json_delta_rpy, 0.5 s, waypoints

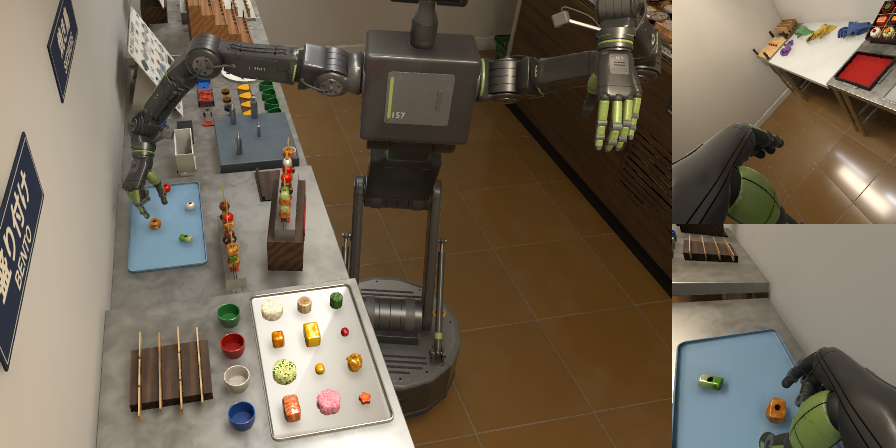R 179 -689 64, 18 38 -91, 90 -44 0, 36, tips 16 11 125, 15 82 126, 6 43 74, -10 40 66, -22 39 60. L 482 288 553, 0 0 -100, -100 0 0, 96, tips 15 12 123, 21 -106 124, 4 -106 125, -13 -107 122, -28 -104 102. Base. Camera 1566 -160 1161, -78 -2 -63, -5 100 3

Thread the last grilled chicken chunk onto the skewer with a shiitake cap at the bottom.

{"right": {"position": {"x": 8.8, "y": -3.6, "z": -27.2}, "rotation": {"roll": -0.3, "pitch": 0.1, "yaw": -2.9}, "grip": 0.31, "thumb": {"thumb_x": 0.1, "thumb_y": 5.7, "thumb_z": 0.0}, "index": {"index_x": 0.0, "index_y": -6.9, "index_z": 0.0}, "middle": {"middle_x": 0.0, "middle_y": 0.0, "middle_z": 0.1}, "ring": {"ring_x": 0.0, "ring_y": 0.1, "ring_z": -0.4}, "little": {"little_x": 0.2, "little_y": -0.1, "little_z": 0.0}}, "left": {"position": {"x": 0.4, "y": 0.2, "z": -0.2}}, "base": {"forward": 0.1, "left": -0.1, "turn_left": 0.0}}
